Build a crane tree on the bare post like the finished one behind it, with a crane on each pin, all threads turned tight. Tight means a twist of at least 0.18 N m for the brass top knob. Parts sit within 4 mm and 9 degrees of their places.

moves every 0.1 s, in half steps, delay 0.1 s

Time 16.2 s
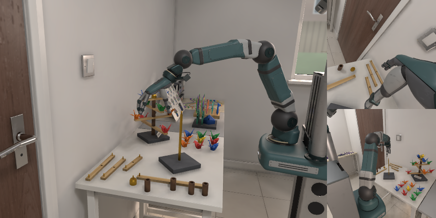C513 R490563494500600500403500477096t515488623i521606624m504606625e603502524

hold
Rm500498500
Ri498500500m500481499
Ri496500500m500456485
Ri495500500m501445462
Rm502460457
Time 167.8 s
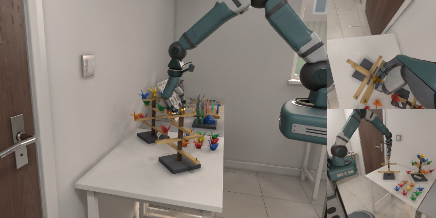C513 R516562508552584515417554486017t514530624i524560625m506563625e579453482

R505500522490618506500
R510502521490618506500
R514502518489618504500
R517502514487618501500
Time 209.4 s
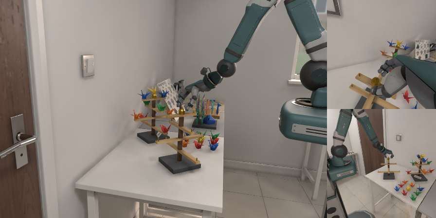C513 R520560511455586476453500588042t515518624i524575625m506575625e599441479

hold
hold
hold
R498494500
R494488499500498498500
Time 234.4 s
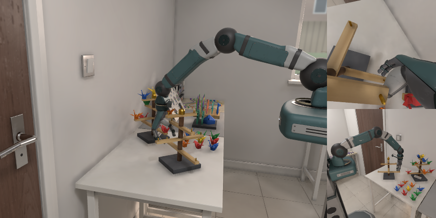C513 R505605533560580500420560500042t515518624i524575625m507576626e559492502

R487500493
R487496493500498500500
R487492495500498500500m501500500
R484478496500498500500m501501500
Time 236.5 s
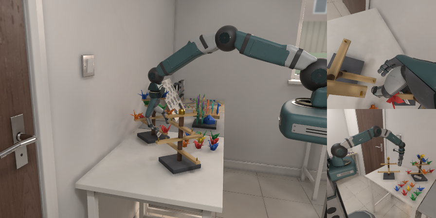C513 R498589534560580502420560498042t515518624i524575625m507575626e559489500

R510484490
R505492495
hold
R500498500
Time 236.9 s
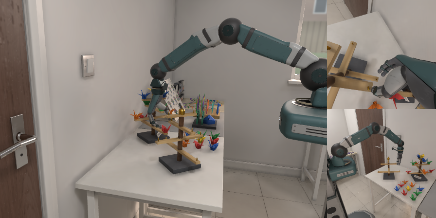C513 R500585532560580502420560498042t515518624i524575625m507575626e560484499

hold
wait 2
Rt500497501i499505501m499496498
R500500500500498500500t501488502i497515502m498482487
Rt501479501i494524500m499472470
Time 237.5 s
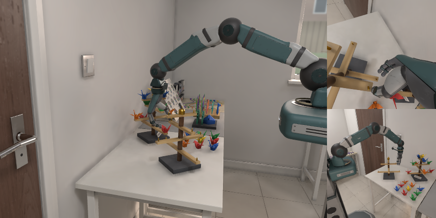C513 R500585532560580502420560498042t514518624i524576626m506574625e560484499

Rt501475498i493523497m500477460
Rt500481497i494515496m501488468
hold
Rm501498493
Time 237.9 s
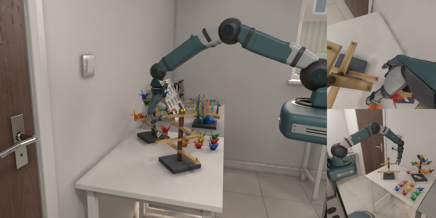C513 R500585532560580502420560497067t515492624i516603625m506545584e560484499

Rm501500494
hold
hold
hold
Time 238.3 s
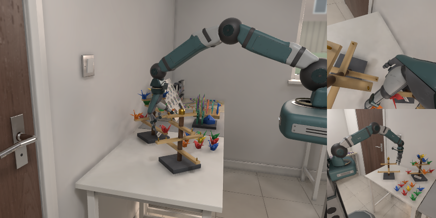C513 R500585532560580502420560497072t515488623i515606623m507544575e560484499

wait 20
R506496501500510500500t500508502i500492502
R514494503500520500500t500517502i500482502
R525496508500536500500i500483501
R534502512500552500500t500511500i500488500
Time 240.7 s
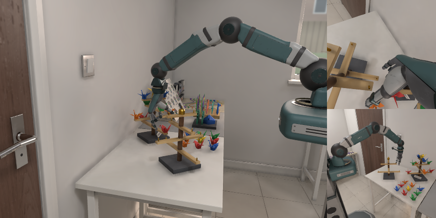C513 R501584532560580498420560503060t515495625i515597625m507544574e561482499

R542506514500564500500t500508499i500488500
R546510513500568500500t500510499i500487500
R548510513500570500500t500511500i500488500
R550512514500572500500t500511500i500488500
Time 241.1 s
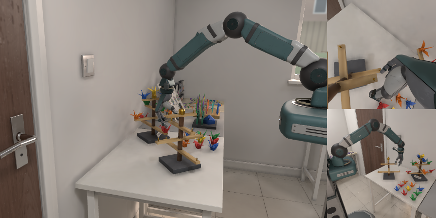C513 R509586533554580473428560536037t515510624i515579625m507544574e566477502

R550512514500572500500t500510500i500488500
R550512514500572500500t500509500i500495500
R551512512500572500500t500510500i500494500
R553512510500572500500t500504500i500498500
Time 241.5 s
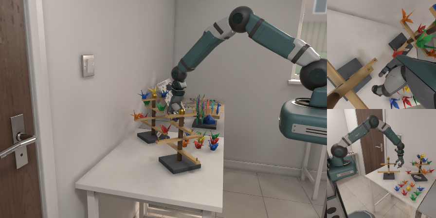C513 R519588535533580450456560567017t515522624i515566626m507544574e572472504

R553514510500572500500t500505499i501490498m500500499
R552514508500572500500t500504500i500498500m499500500
R552514508500572500500t501507498i501493498m500500499
R552514506498570500500t502517495i503485494m500500497
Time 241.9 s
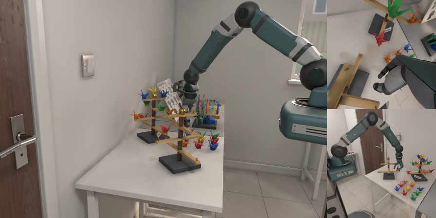C513 R529591537503580440496560580007t515529624i516559625m506544574e578467506

R552512508498570500500t500503499i500498499m500499500
R552512506500572500500t500506499i500496499m500500499
R552514504500572500500t499493503i498511504m500500502
R552514504500570500500
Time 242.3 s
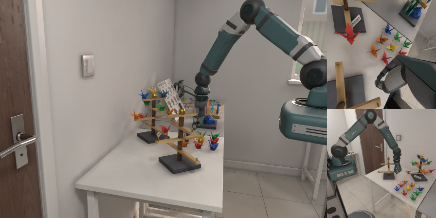C513 R538594539473580447536560571000t516538622i517553623m506543573e583463508

R552514504500570500500i499508502
R551514503500572500500
R551514501498572500500
R551514501498572500500
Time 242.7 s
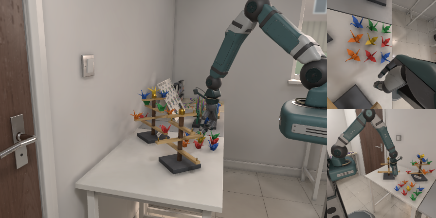C513 R547596540452580464564560548005t515532625i516561626m506544574e587461509

R549514501500572500500
R547516500500572500500
R547516502500572500500
R547516502500572500500
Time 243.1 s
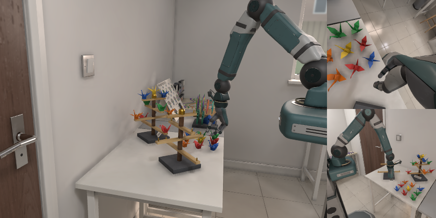C513 R558600541440580497580560504006t515532625i516561625m506544574e590460510

R547518502500570500500
R544522504498570500500
R537524507498566500500
R531528507500558500500
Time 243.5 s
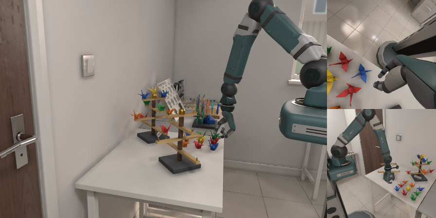C513 R568604543446580527571560464006t515532625i516561625m506544574e592461513

R519530506500540500500
R509528506500524500500
R503518505500512500500
hold
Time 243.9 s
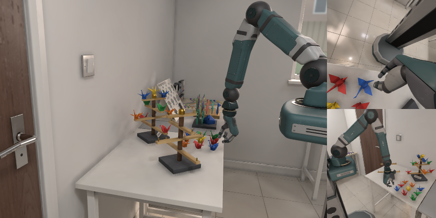C513 R573610545457580542557560444006t515532625i516561625m506544574e591466517

hold
hold
R500494500500490500500
R500490502500478500500
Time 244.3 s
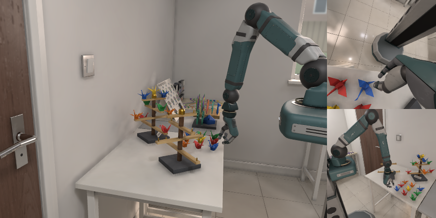C513 R573610546458580543556560443006t515532625i516561625m506544574e591466517

R502488502500460500500
R503492503500446500500
R503494505500436500500
R503494505500430500500
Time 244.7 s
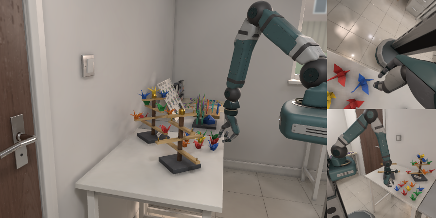C513 R573608546446580528571560464006t515532625i516561625m506544574e593465517

R501496504500428500500
R501496506500426500500
R499498506500426500500
R499498506500426500500
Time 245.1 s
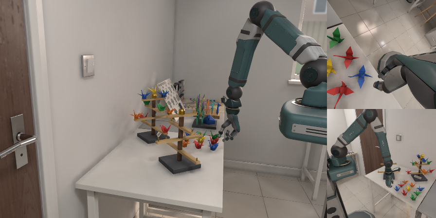C513 R573608545440580501580560499006t515532625i516561625m506544574e596464519

R499498504500426500500
R497498505500426500500
R497498505500426500500
R495498503500426500500
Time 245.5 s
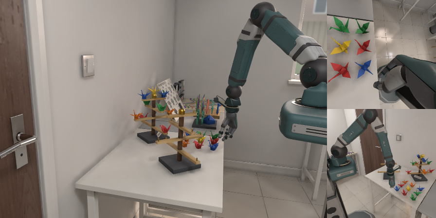C513 R573607545450580467566560544006t515532625i516561625m506544574e597465520

R495498503500426500500
R493498503500426500500
R493498503500426500500
R492498500500426500500
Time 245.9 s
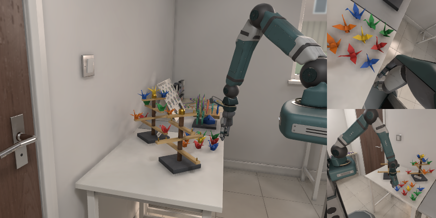C513 R573607545474580445534560572006t515532625i516561625m506544574e597466521

R492498500500426500500
R494498499500426500500
R494500499500426500500
R493500496500426500500
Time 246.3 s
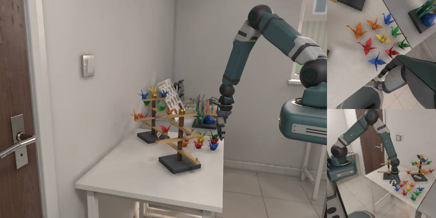C513 R573606545506580440492560579006t515532625i516561625m506544574e595467521

R493498496500426500500
R493498496500426500500
R495498495500426500500
R495498495500426500500
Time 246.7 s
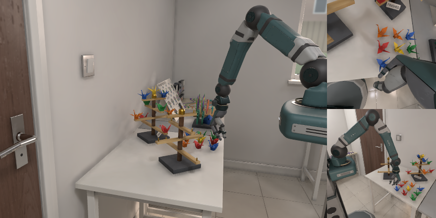C513 R572606545536580452452560564006t515532625i516561625m506544574e592468520

R495498493500426500500
R495498493500426500500
R498498491500426500500
R498498491500426500500
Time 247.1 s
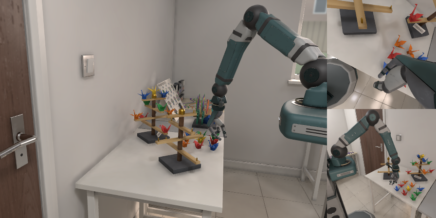C513 R572606544556580477426560530006t515532625i516561625m506544574e590468518

R498498491500426500500
R500500492500426500500
R502500492500426500500
R502498492500426500500
